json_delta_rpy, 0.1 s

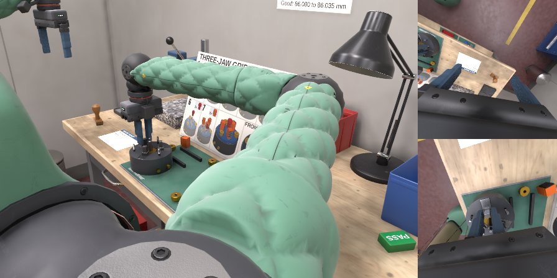R 637 399 83, 0 0 -100, 98 -22 0, 17. L 586 708 313, 0 0 -100, 1 100 0, 110. Camera 11 -320 508, 72 55 -41, 61 -80 0

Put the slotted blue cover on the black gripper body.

{"right": {"position": {"x": -0.3, "y": -8.1, "z": 14.0}, "rotation": {"roll": -0.2, "pitch": 0.2, "yaw": -1.5}}, "left": {"position": {"x": -3.1, "y": -18.5, "z": -6.4}, "rotation": {"roll": 0.0, "pitch": 0.0, "yaw": -2.0}, "grip": 0.95}}
